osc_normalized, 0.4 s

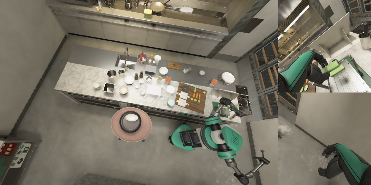R 460 -360 275, 0 0 -100, 92 -39 0, 43, tips 15 18 124, 24 76 125, 6 76 125, -10 41 66, -21 39 60. L 476 330 238, 6 18 -98, -35 -92 -19, 21, tips 15 -28 124, 23 -64 125, 7 -65 125, -10 -43 56, -22 -42 51. Base. Camera -1089 191 1925, 12 35 -93, 98 -19 5

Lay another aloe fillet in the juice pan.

[0.000, 0.000, 0.000, 0.000, 0.000, 0.000, 0.10, 0.000, 0.000, 0.000, 0.000, 0.000, 0.000, 0.000, 0.000, 0.000, 0.000, 0.000, 0.000, 0.000, 0.000, 0.000, 0.003, 0.001, -0.399, 0.000, 0.000, 0.000, 0.87, 0.000, 0.000, 0.000, 0.000, 0.000, 0.000, 0.000, 0.000, 0.000, 0.000, 0.000, 0.000, 0.000, 0.000, 0.000, 0.000, 0.000, 0.000]
